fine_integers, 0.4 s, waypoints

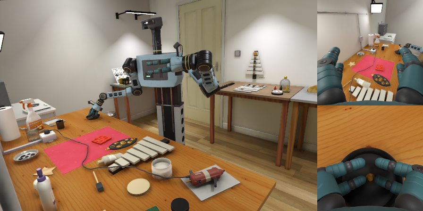R 168 -657 13, 48 -43 -76, -66 -75 0, 15, tips 19 -15 109, 19 16 109, -19 16 109, -19 -16 108. L 528 228 481, 13 -99 -7, -99 -12 -3, 112, tips 19 66 131, 19 -66 131, -19 -66 131, -19 66 131. Base. Camera 1319 653 568, -84 -45 -29, -45 89 -7
16837,-65734,1296,25605,-9682,9399,1492,1858,-1539,10898,1857,1573,10890,-1857,1564,10857,-1857,-1560,10849,52820,22844,48121,13444,-12148,12834,11170,1857,6612,13103,1857,-6615,13101,-1857,-6615,13101,-1857,6615,13100,0,0,0

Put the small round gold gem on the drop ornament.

16814,-65752,1008,25628,-9708,9389,446,1858,-1039,10898,1857,1073,10890,-1857,1157,10942,-1857,-1163,10936,52851,22753,48133,13438,-12136,12830,11170,1857,6612,13103,1857,-6616,13100,-1857,-6616,13100,-1857,6616,13100,-8,-18,2
